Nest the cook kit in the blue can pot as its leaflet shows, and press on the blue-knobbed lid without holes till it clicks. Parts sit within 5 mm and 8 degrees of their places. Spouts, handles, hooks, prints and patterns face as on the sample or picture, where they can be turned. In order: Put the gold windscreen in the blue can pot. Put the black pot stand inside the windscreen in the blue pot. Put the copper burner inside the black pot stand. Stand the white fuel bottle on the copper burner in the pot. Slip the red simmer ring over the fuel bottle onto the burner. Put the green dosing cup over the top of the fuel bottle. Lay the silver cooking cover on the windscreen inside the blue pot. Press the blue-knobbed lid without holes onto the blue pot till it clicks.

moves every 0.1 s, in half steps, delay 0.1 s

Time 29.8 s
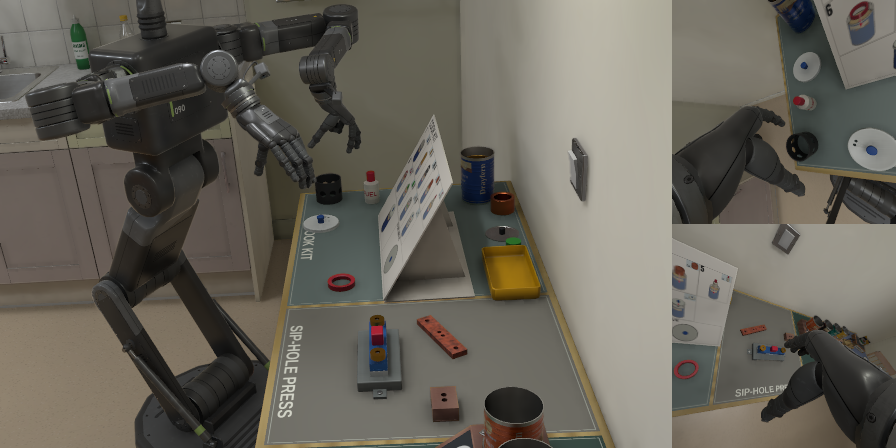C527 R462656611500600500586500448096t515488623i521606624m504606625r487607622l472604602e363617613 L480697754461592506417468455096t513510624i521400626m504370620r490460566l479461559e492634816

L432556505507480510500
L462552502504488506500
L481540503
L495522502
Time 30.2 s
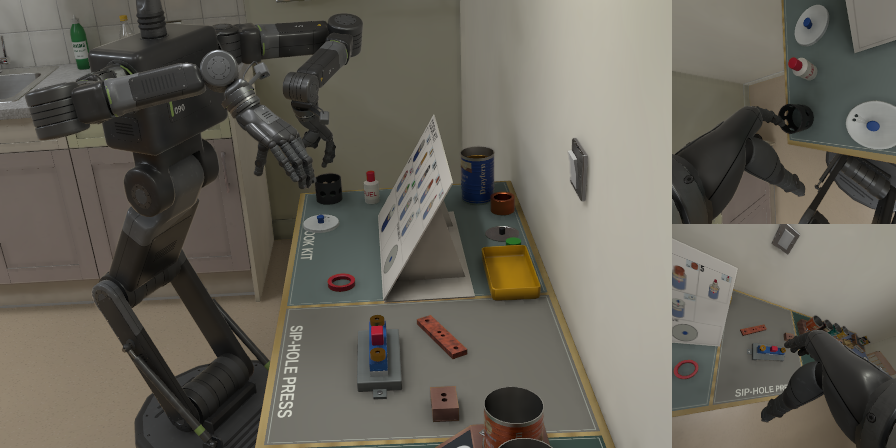C527 R462656611500600500586500448096t515488623i521606624m504606625r487607622l472604602e363617613 L464706755455589504427465441096t513510624i521400626m504370620r490460566l479461559e493640810

hold
hold
hold
hold
hold
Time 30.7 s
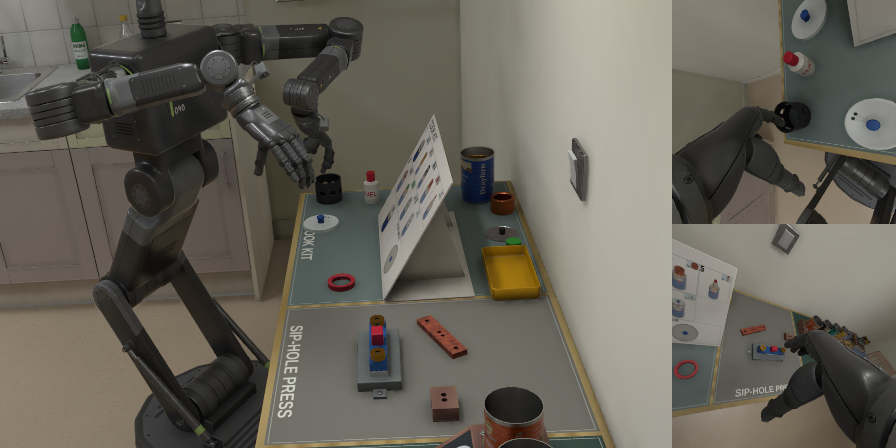C527 R462656611500600500586500448096t515488623i521606624m504606625r487607622l472604602e363617613 L463710755454589503428465440096t513510624i521400626m504370620r490460566l479461559e493642810

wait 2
L502510501
L504524500500498500500
L503534499
L500536500
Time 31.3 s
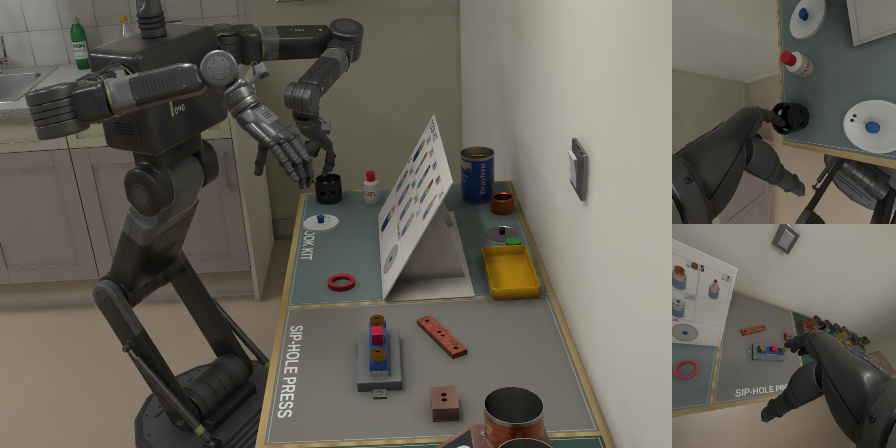C527 R462656611500600500586500448096t515488623i521606624m504606625r487607622l472604602e363617613 L464713755454589503428465440096t513510624i521400626m504370620r490460566l479461559e493643810

L499532502
L499526502
L499514502
hold
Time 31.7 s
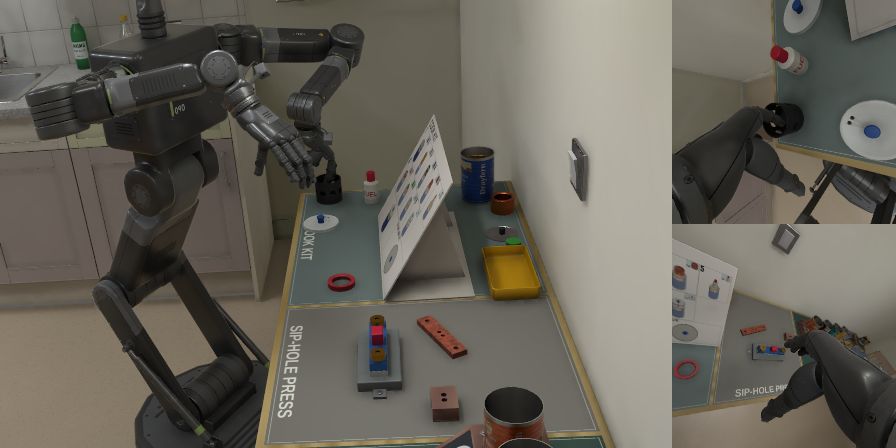C527 R462656611500600500586500448096t515488623i521606624m504606625r487607622l472604602e363617613 L464719755454589503429465440096t513510624i521400626m504370620r490460566l479461559e493646809

hold
hold
Li500508501m500486491
Li500519502
Li500519502m500489492
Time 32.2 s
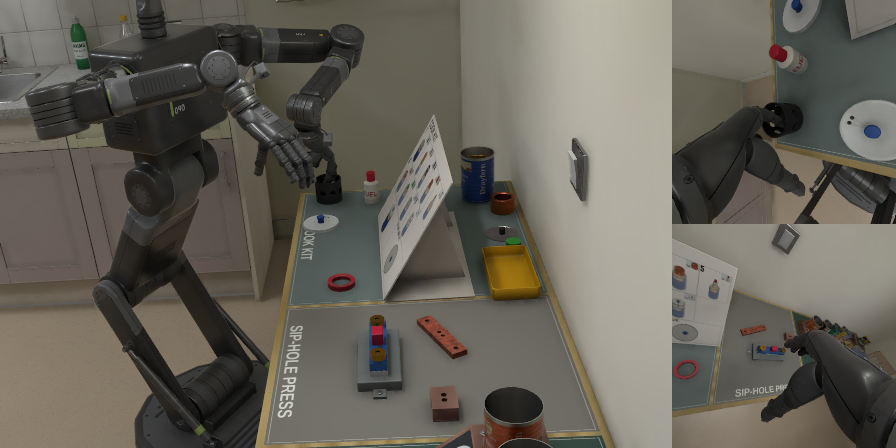C527 R462656611500600500586500448096t515488623i521606624m504606625r487607622l472604602e363617613 L464720755454589503429465440096t513510624i521405626m504362615r490460566l479461559e493647809

Li500519500m500492493
Li500519500m498487488
L497500501500500500500i501519500m497485486
Li501519500m495485486
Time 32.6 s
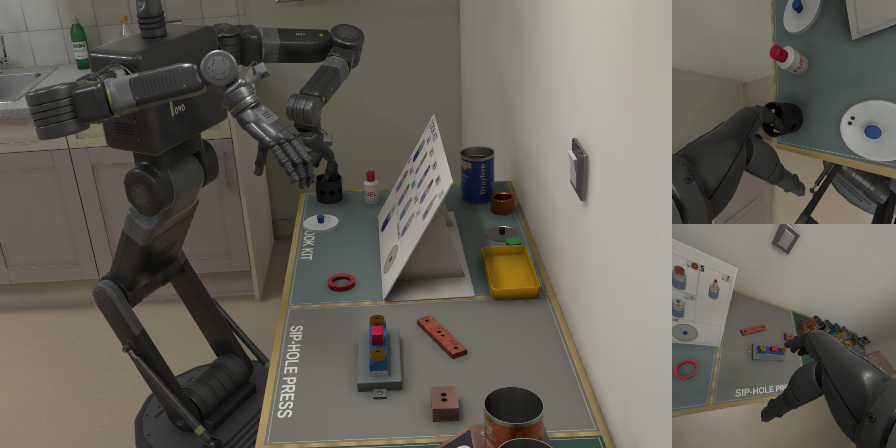C527 R462656611500600500586500448096t515488623i521606624m504606625r487607622l472604602e363617613 L464720755454589503428465439096t513510624i521411627m506361615r490460566l479461559e493647809

Li502519500m493485486
Lm491485485
Lm490485485
Lm489485485
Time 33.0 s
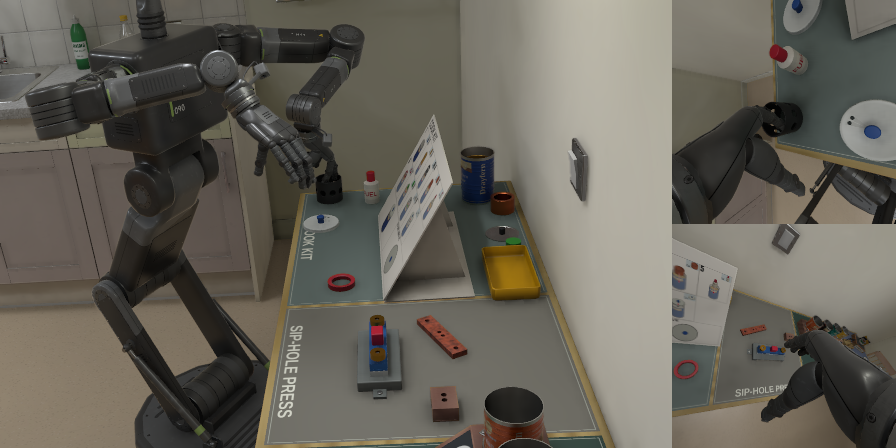C527 R462656611500600501586500448096t515488623i521606624m504606625r487607622l472604602e363617613 L464720755454589503428465439096t513510624i522411627m504362615r490460566l479461559e493647809

Lm490485486
Lm492485486
Lm495485486
Lm498484486
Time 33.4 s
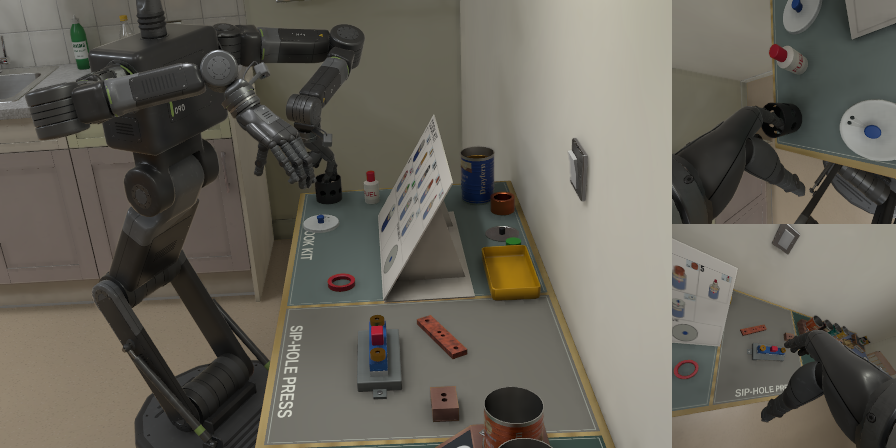C527 R462656611500600500586500448096t515488623i521606624m504606625r487607622l472604602e363617613 L464720755454589503429465439096t513510624i522411627m502363616r490460566l479461559e493647809

L499490502m500484486
L499478502m501484486
L499458502500502500500m500485486e503476503
L500440500500506500500i500519499m497485486e504466502
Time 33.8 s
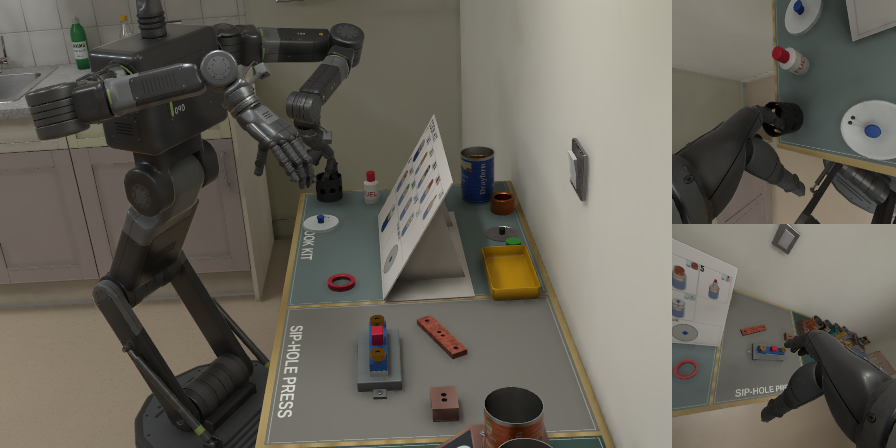C527 R462656611500600500586500448096t515488623i521606624m504606625r487607622l472604602e363617613 L464718755454589503429465439096t513510624i523411627m507362615r490460566l479461559e493646809

L508422501500512500500m492485486e501458507
L520408500500524500500m488485486e501436512
L537404501500532500500m485485486e496420514
L554416502500538500500m485485485e491414516
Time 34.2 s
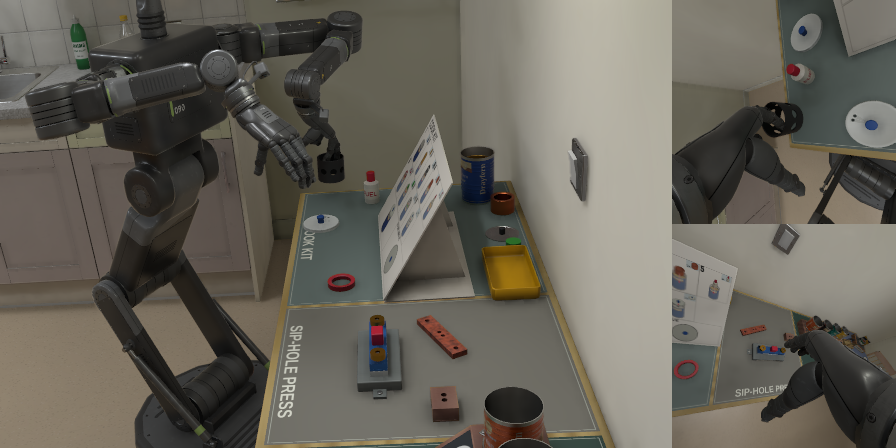C527 R462656611500600500586500448096t515488623i521606624m504606625r487607622l472604602e363617613 L467702755455589508422465448096t513510624i523411627m504362616r490460566l479461559e493638811

L568432504500538500500m487485486e486436522
L577448504500538500500m492485486
L579464505500538500500m498485487
L579474505500538500500m503489490
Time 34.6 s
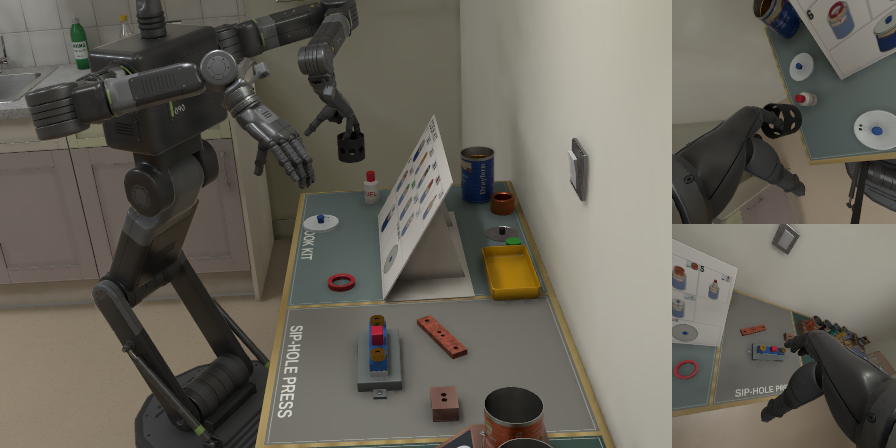C527 R462656611500600500586500448096t515488623i521606624m504606625r487607622l472604602e363617613 L481689756458589519411465470096t513510624i522411627m500363618r490460566l479461559e491624815

L579480505501540498500m506491492
L577486504501540498500m505494493
L575488505501538498500i500516499m502491492
L575488505498538499500i500515499m496487490
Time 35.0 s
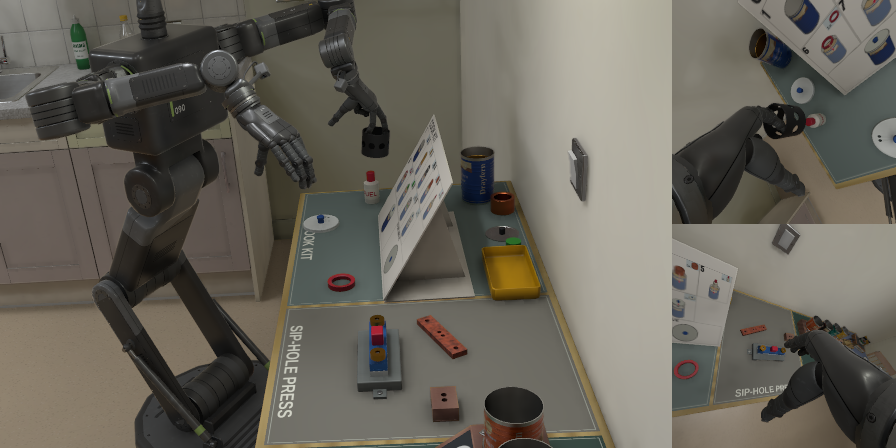C527 R462656611500600500586500448096t515488623i521606624m504606625r487607622l472604602e363617613 L497686757465588530407465494096t513510624i523417627m509367618r490460566l479461559e490624819

L575488505498538499500i500515499m490484487e493498515
L575490503501540498500i500516498m486484487
L575490505501540498500m486484487
L575490505501540498500m486485487
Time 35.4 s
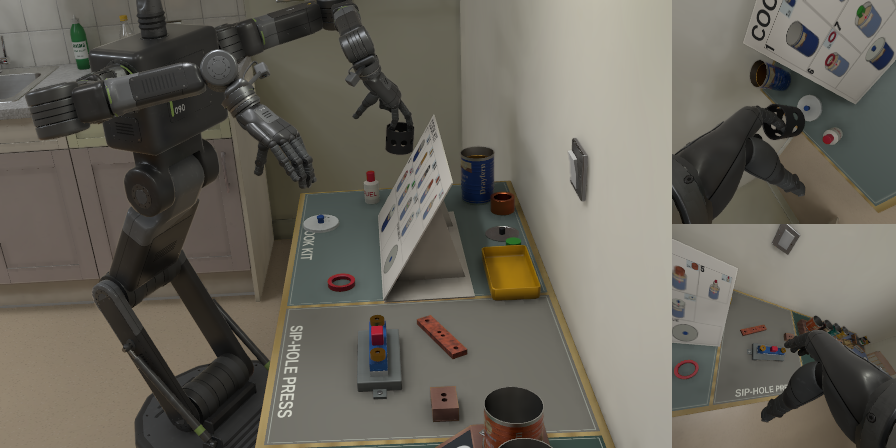C527 R462656611500600500586500448096t515488623i521606624m504606625r487607622l472604602e363617613 L511684758472589537408465516096t513510624i523417627m505368618r490460566l479461559e489624822

L576488506498538499500i500518499
L577488504498538499500m492484487
L581488506498538499500m498484488
L583488505501538498500m503483488
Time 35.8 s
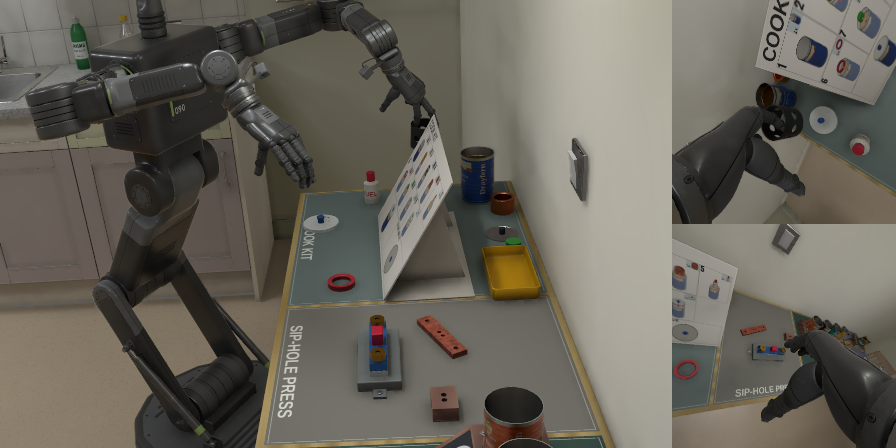C527 R462656611500600500586500448096t515488623i521606624m504606625r487607622l472604602e363617613 L527683758483589543415464539096t513510624i523416627m499369619r490460566l479461559e488624822

L589488507501538498500m506483487
L596490506499538497500m505484487
L596494506499536497500m501484487
L591498508501532498500m494484487
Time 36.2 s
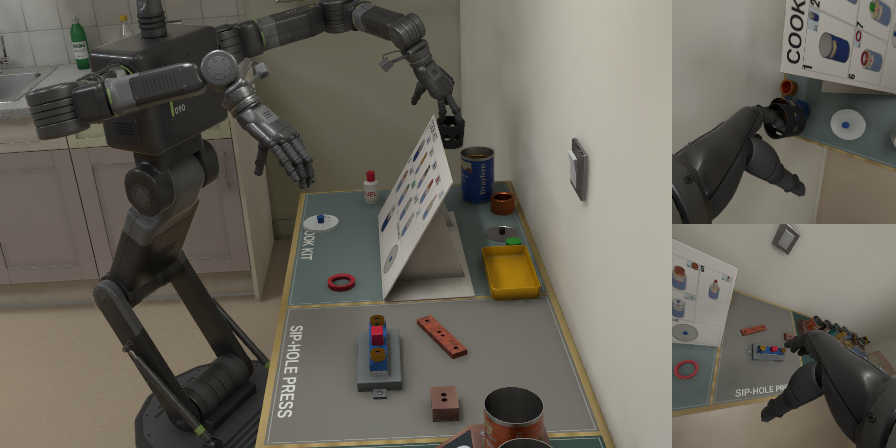C527 R462656611500600500586500448096t515488623i521606624m504606625r487607622l472604602e362617613 L548681760496589546430465562096t513510624i524417627m510367618r490460566l479461559e490625819

L575504505501524498500m487484487
L549514504500514500500m486484487
L523514502498506499500m486484487
L508506501m486485487
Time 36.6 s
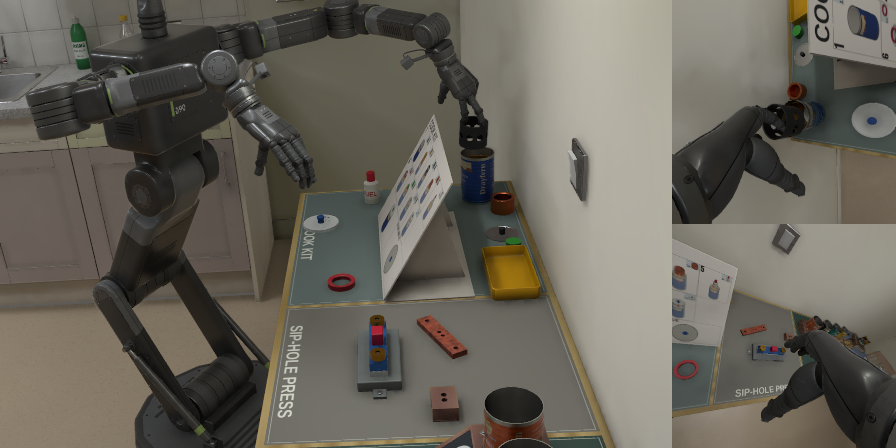C527 R462656611500600500586500448096t515488623i521606624m504606625r487607622l472604602e362617613 L562683761502589546440464571096t513510624i523416627m504368618r490460566l479461559e493627812

hold
Lm491484487
Lm497484488
Lm502483488
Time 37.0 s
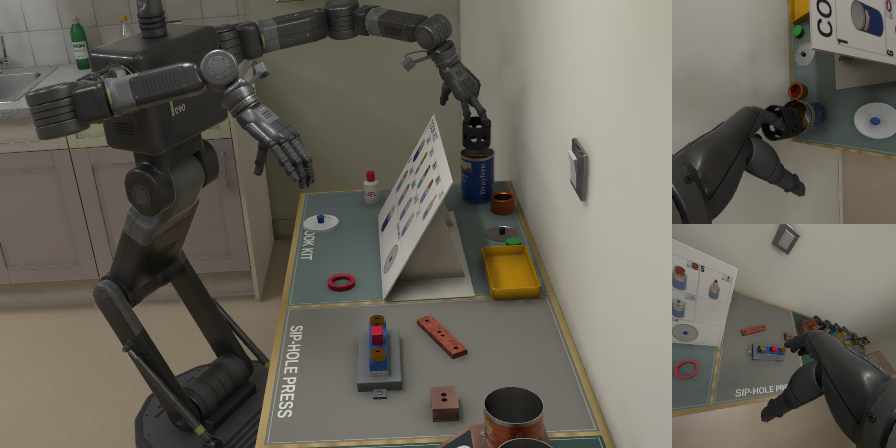C527 R462656611500600500586500448096t515488623i521606624m504606625r487607622l472604602e362617613 L562683761503589546440465572096t513510624i523416627m500369618r490460566l479461559e493628811

Lm506483488
Lm507484488
Li500517498m503484487
Lm496484487
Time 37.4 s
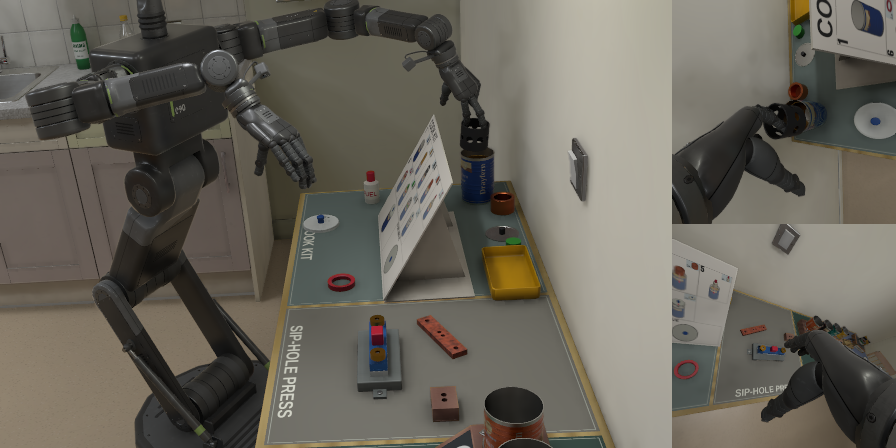C527 R462656611500600500586500448096t515488623i521606624m504606625r487607622l472604602e362617613 L563684761503589546440465572096t513510624i524418627m511367617r490460566l479461559e493628811

Lm487484487
Lm486484487
L497498501m486484487
L500506500496500494500m486484487
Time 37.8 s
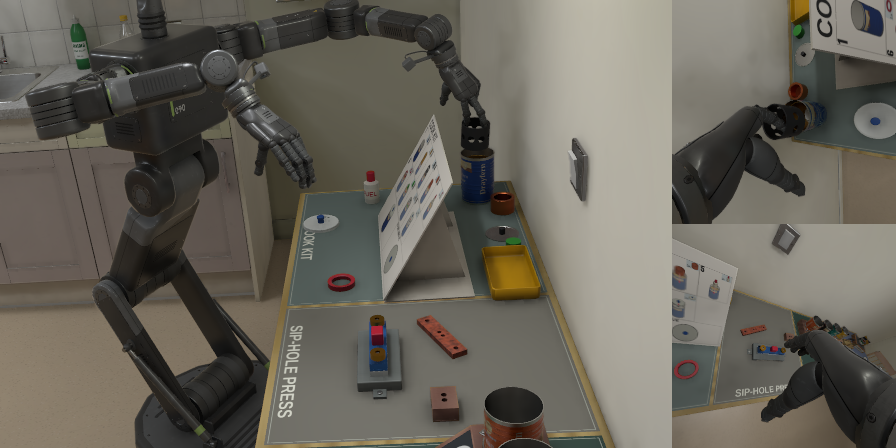C527 R462656611500600500586500448096t515488623i521606624m504606625r487607622l472604602e362617613 L562684761503589546440465572096t513510624i523417627m505368617r490460566l479461559e493628812

L503516499490500489500m487484487e493502521
L502526501488500488500m490484487e495508522
L501530503491500491500m496484488
L499536502m501483488
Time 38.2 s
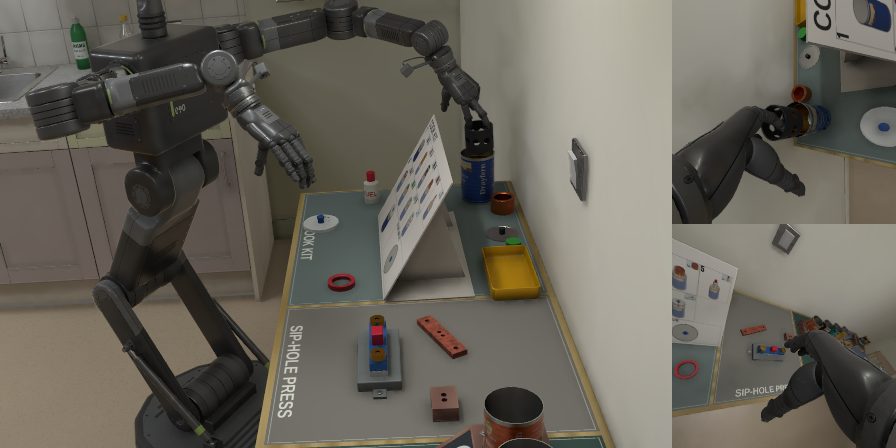C527 R462656611500600500586500448096t515488623i521606624m504606625r487607622l472604602e362617613 L563688760508591541438473573096t513510624i523416627m500369618r490460566l479461559e492629815

L498538499499500497500m505483488
L498542499m506484488
L497540501m503484488
L497540501m497484488
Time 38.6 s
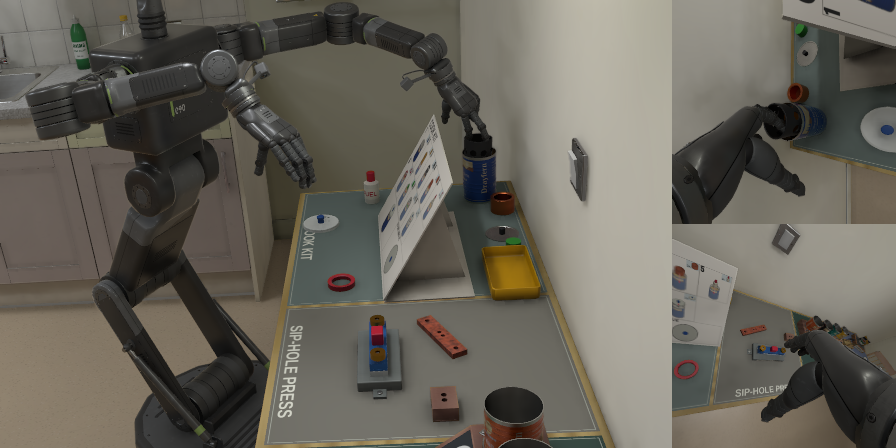C527 R462656611500600500586500448096t515488623i521606624m504606625r487607622l472604602e362617613 L564696760510591540437475573096t513510624i524417627m510367617r490460566l479461559e492632815

L497540501m490484488
L497540501m486484487
L499538502m486484487
L499538502m486484487
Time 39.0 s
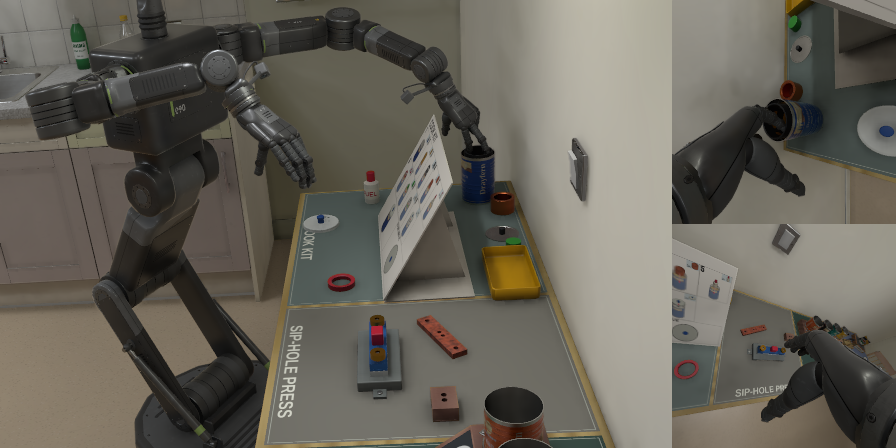C527 R462656611500600500586500448096t515488623i521606624m504606625r487607622l472604602e362617613 L564704760510591540437474574096t513510624i524416627m505368617r490460566l479461559e492636815

L497538501m487485487
L497534501m489484487
L497524501m494484488
L498512499m499483488
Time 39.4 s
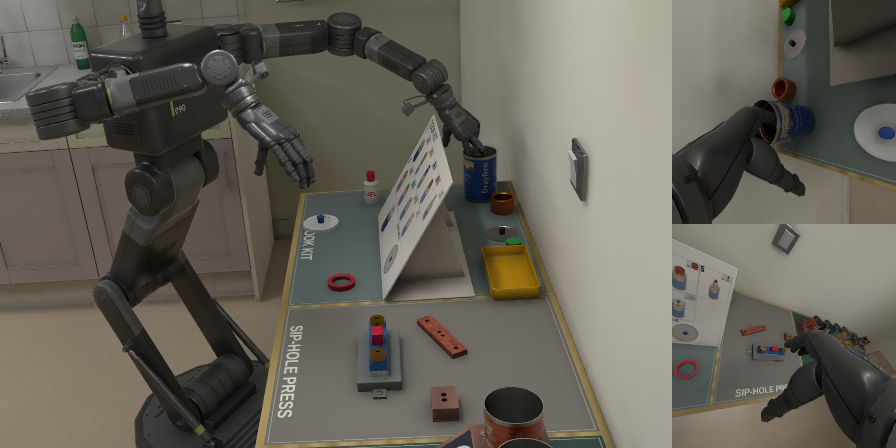C527 R462656611500600500586500448096t515488623i521606624m504606625r487607622l472604602e362617613 L564711760509591540437474573096t513510624i523416627m500369618r490460566l479461559e492639814

Lm504483488e502498495
Lm506483488
L497496501m504484488
Lm499484487
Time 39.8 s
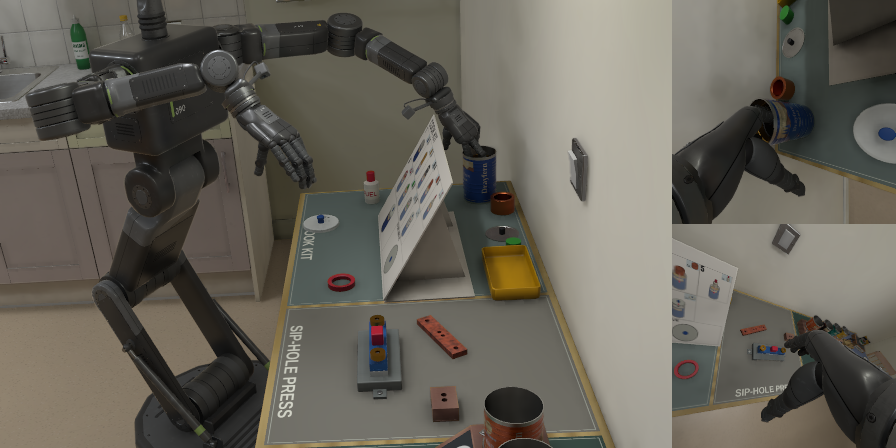C527 R462656611500600500586500448096t515488623i521606624m504606625r487607622l472604602e362617613 L564713760510591540437474573096t513510624i524417627m509367617r490460566l479461559e493639813

Lm492484487
Li500509500m489493495
Li500500501m488510504
Li502484498m488518507
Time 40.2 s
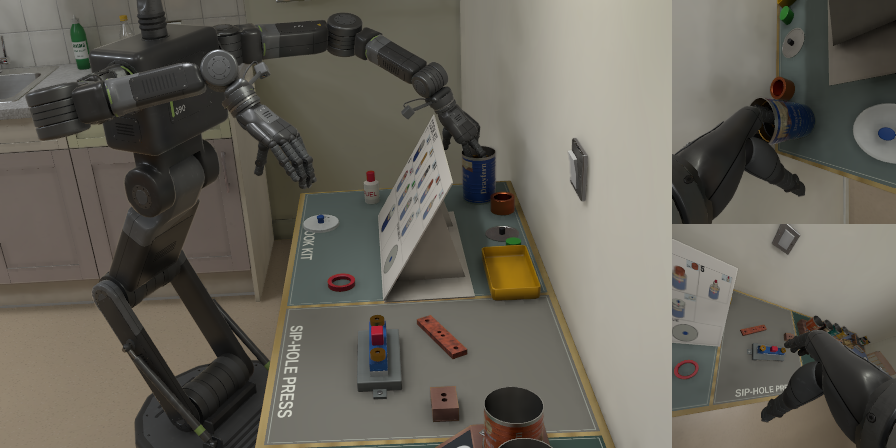C527 R462656611500600500586500448096t515488623i521606624m504606625r487607622l472604602e362617613 L564713760510591540437475574096t513510624i524416627m505368618r490460566l479461559e493639813

Li502481497m491519507
Li500481496m501511504
Li498488497m507498500
Li497492498m508492498
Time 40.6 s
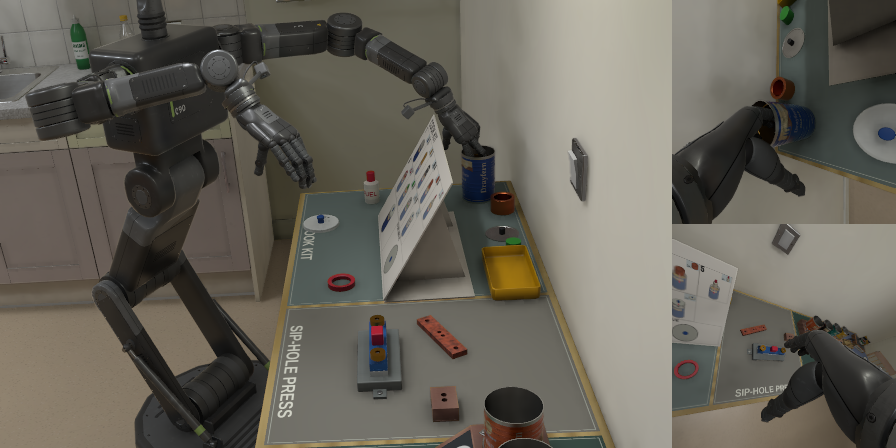C527 R462656611500600500586500448096t515488623i521606624m504606625r487607622l472604602e362617613 L564713760510591540437475574096t513510624i525396624m497387625r490460566l479461559e493639813

Li498494498
Li499494498
hold
hold
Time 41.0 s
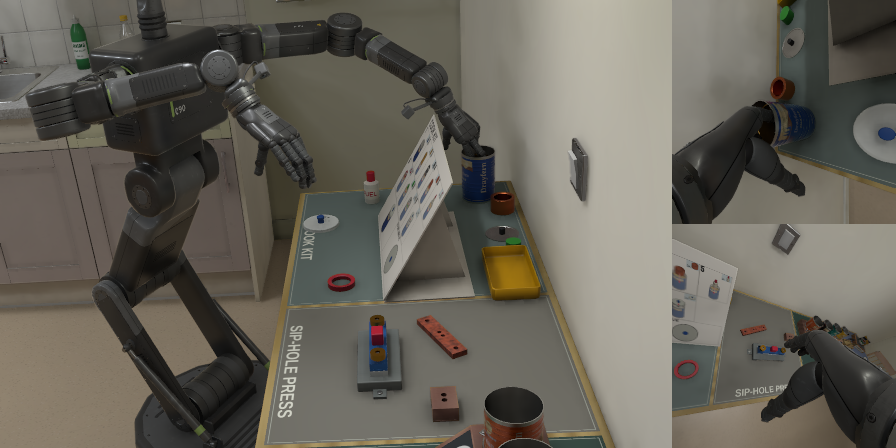C527 R462656611500600500586500448096t515488623i521606624m504606625r487607622l472604602e362617613 L564713760510591540437475574096t513510624i522388622m503379623r490460566l479461559e493639813

L497486501
L497474501
L498454499
L498440499
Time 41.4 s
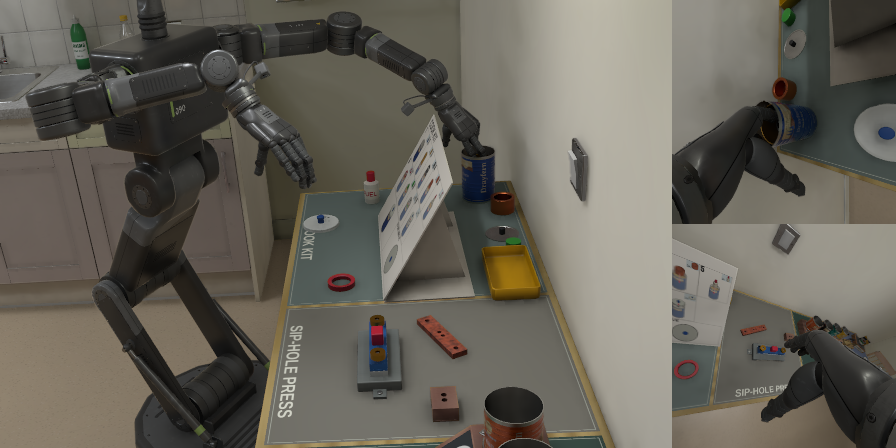C527 R462656611500600500586500448096t515488623i521606624m504606625r487607622l472604602e362617613 L564710760510591540437474573096t513510624i523386620m503379623r490460566l479461559e493639814

L498430499
L497432501
L497444501e497474501
L498460499
